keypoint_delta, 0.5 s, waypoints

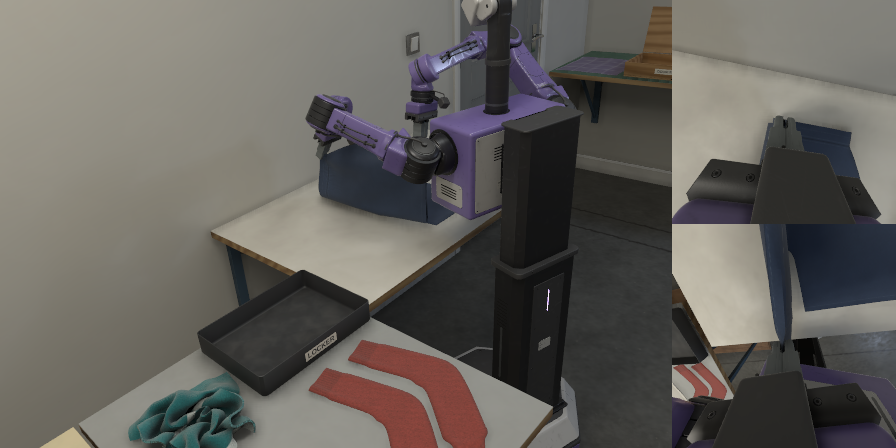R 189 612 1646, -10 99 -9, 69 14 71, 4. L -125 735 1952, -38 87 32, 69 3 73, 4. Base. Camera 900, -5 46 89, 100 10 0

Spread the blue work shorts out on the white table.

R513505513502499501496498494 L508502507494499496501499503 B500500500
